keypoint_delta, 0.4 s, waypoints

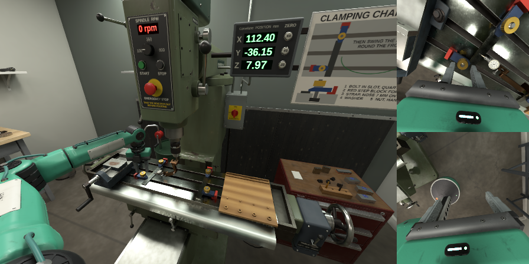R 538 171 -29, 0 100 0, 85 0 -53, 110. L -295 492 615, 0 100 0, 100 0 8, 39. Base. Head 32 24. Camera 552, 0 41 91, 100 0 0

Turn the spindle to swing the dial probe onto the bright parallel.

R500500500 L500494500500501500500501500 B500500500
